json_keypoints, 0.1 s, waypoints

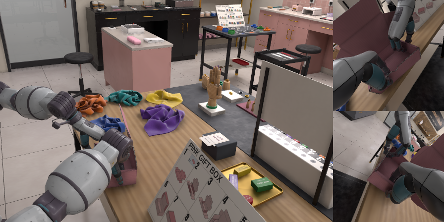R 512 -148 34, 15 -7 -99, 22 97 -3, 4, tips 21 50 150, 29 73 153, 6 74 152. L 465 23 51, 0 0 -100, -91 42 -1, 0, tips 24 -52 152, 29 -70 152, 5 -65 153. Base. Camera 223 -1066 794, 42 80 -44, 89 -45 3
{"right": {"points": [494.6, -139.8, 152.1, 509.8, -159.3, 34.1, 515.0, -136.3, 33.4], "thumb": [20.6, 49.8, 150.4], "index": [28.9, 73.4, 152.8], "middle": [5.5, 74.0, 152.4]}, "left": {"points": [464.0, 23.6, 171.0, 455.5, 27.3, 50.9, 473.6, 18.9, 51.0], "thumb": [23.7, -51.6, 152.2], "index": [29.5, -69.8, 152.3], "middle": [4.9, -65.2, 152.7]}, "base": [0.0, 0.0, 0.000]}

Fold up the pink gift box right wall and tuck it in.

{"right": {"points": [493.2, -146.2, 152.3, 511.0, -157.6, 33.7, 515.4, -138.1, 34.2], "thumb": [25.5, 76.3, 137.4], "index": [29.7, 55.9, 145.7], "middle": [6.0, 66.5, 149.2]}, "left": {"points": [463.6, 23.2, 160.4, 453.4, 28.0, 40.4, 472.2, 18.9, 40.3], "thumb": [26.4, -85.1, 136.0], "index": [29.2, -53.6, 145.7], "middle": [6.2, -55.8, 148.3]}, "base": [0.0, 0.1, 0.001]}
